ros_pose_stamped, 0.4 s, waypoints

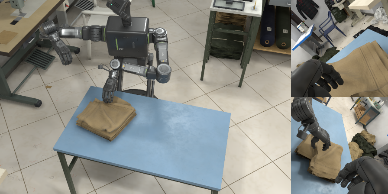R 405 -327 343, 0 0 -100, 63 78 0, 34, tips 15 22 124, 21 72 125, 4 71 125, -13 72 122, -27 74 109. L 497 -75 124, 20 -4 -98, -96 20 -20, 38, tips 15 -22 124, 21 -74 125, 4 -75 125, -13 -76 122, -28 -78 110. Base. Camera 1932 336 1565, -71 -8 -70, -11 99 -1
right_pose: {position: {x: 0.4051, y: -0.3274, z: 0.3427}, orientation: {x: 0.334, y: 0.943, z: -0.002, w: 0.000}}
right_gripper: {position: 0.0341}
right_thumb: {thumb_x: 0.0146, thumb_y: 0.0224, thumb_z: 0.1243}
right_index: {index_x: 0.0206, index_y: 0.0716, index_z: 0.1255}
right_middle: {middle_x: 0.0039, middle_y: 0.0714, middle_z: 0.1252}
right_ring: {ring_x: -0.0128, ring_y: 0.0718, ring_z: 0.1217}
right_little: {little_x: -0.0274, little_y: 0.0739, little_z: 0.1092}
left_pose: {position: {x: 0.4968, y: -0.0747, z: 0.1241}, orientation: {x: -0.628, y: 0.772, z: -0.079, w: 0.066}}
left_gripper: {position: 0.0377}
left_thumb: {thumb_x: 0.0154, thumb_y: -0.0219, thumb_z: 0.1240}
left_index: {index_x: 0.0211, index_y: -0.0741, index_z: 0.1248}
left_middle: {middle_x: 0.0041, middle_y: -0.0751, middle_z: 0.1251}
left_ring: {ring_x: -0.0129, ring_y: -0.0759, ring_z: 0.1220}
left_little: {little_x: -0.0275, little_y: -0.0777, little_z: 0.1095}
base: {forward: 0.0000, left: 0.0000, turn_left: 0.000}

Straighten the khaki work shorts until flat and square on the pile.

right_pose: {position: {x: 0.4052, y: -0.3273, z: 0.3428}, orientation: {x: 0.334, y: 0.943, z: -0.002, w: 0.000}}
right_thumb: {thumb_x: 0.0141, thumb_y: 0.0218, thumb_z: 0.1243}
right_index: {index_x: 0.0210, index_y: 0.0711, index_z: 0.1252}
right_middle: {middle_x: 0.0039, middle_y: 0.0709, middle_z: 0.1252}
right_ring: {ring_x: -0.0128, ring_y: 0.0714, ring_z: 0.1216}
right_little: {little_x: -0.0274, little_y: 0.0735, little_z: 0.1092}
left_pose: {position: {x: 0.4976, y: -0.0766, z: 0.0911}, orientation: {x: -0.626, y: 0.773, z: -0.078, w: 0.067}}
left_gripper: {position: 0.0416}
left_thumb: {thumb_x: 0.0154, thumb_y: -0.0199, thumb_z: 0.1242}
left_index: {index_x: 0.0211, index_y: -0.0754, index_z: 0.1248}
left_middle: {middle_x: 0.0041, middle_y: -0.0748, middle_z: 0.1251}
left_ring: {ring_x: -0.0129, ring_y: -0.0743, ring_z: 0.1220}
left_little: {little_x: -0.0275, little_y: -0.0774, little_z: 0.1095}
base: {forward: 0.0001, left: 0.0000, turn_left: 0.000}
